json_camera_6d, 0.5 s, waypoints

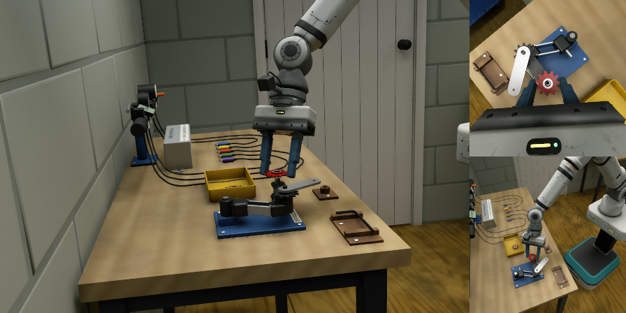R 81 26 957, -15 98 -14, -88 -6 48, 44. Camera 352, -7 -97 -25
{"arm": {"position": [0.081, 0.026, 0.957], "rotation": [-0.457, -0.193, -0.868, -0.877, -0.063, 0.476], "gripper": 0.044}}

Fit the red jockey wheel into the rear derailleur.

{"arm": {"position": [0.083, 0.036, 0.960], "rotation": [-0.458, -0.193, -0.868, -0.877, -0.062, 0.476], "gripper": 0.034}}
